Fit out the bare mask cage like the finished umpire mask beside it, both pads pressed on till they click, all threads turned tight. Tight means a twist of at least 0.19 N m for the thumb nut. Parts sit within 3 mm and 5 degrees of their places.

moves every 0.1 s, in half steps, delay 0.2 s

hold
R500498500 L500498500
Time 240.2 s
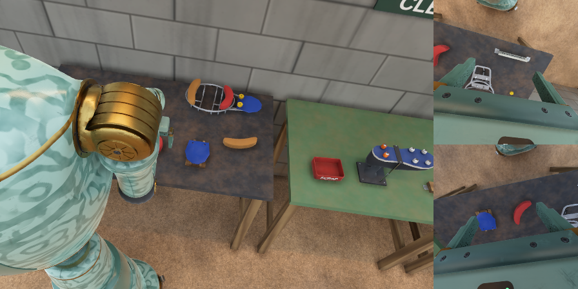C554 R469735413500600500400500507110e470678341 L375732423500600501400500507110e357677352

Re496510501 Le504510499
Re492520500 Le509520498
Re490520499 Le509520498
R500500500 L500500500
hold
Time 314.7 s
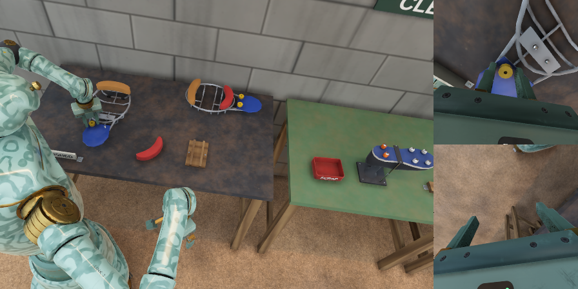C554 R496756342500600500438500578110e477704272 L394786472500600501575500566036e326715494

L500500500500398500500
L498500500502398500500
L498500500502398500500
L500498500500398500500
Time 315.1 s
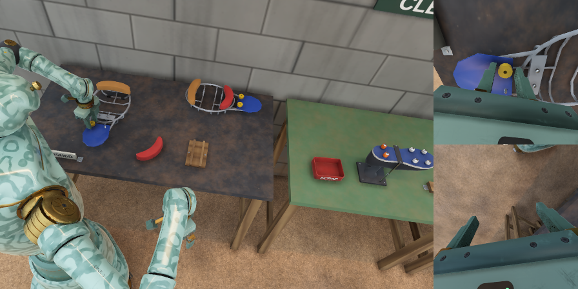C554 R496756342500600500438500578110e477704272 L393787472500600500506500600036e327715494

L500498500500400500500
L500498500502398500500
L500500500502398500500e503492503
L500500498500398500500
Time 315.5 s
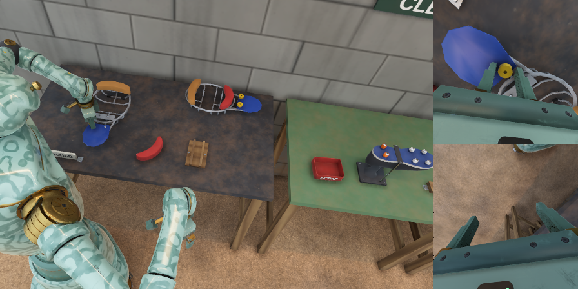C554 R496756342500600500438500578110e477704272 L394787472500600500435500576036e327714494

L500500500500398500500
L498498500500404500500
L498498500500440500500
L500500500500480500500
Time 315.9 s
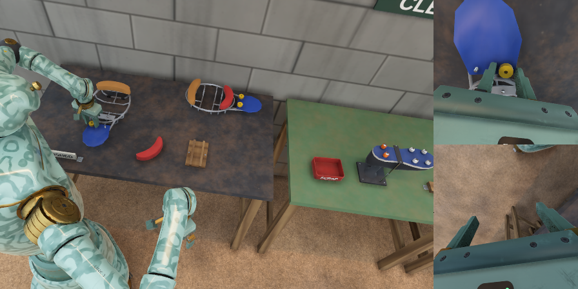C554 R496756342500600500438500578110e477704272 L394786472500600500401500514036e327713494

L500500500
hold
L498498500500500500479
hold
L500500500
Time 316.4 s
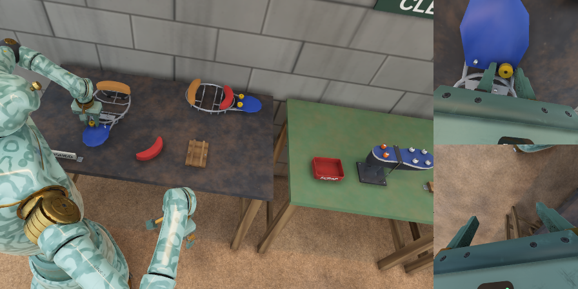C554 R496756342500600500438500578110e477704272 L394787472500600500400500510036e327713494

hold
L500500500500508500500
L500500500500546500500
L500500500500584500500
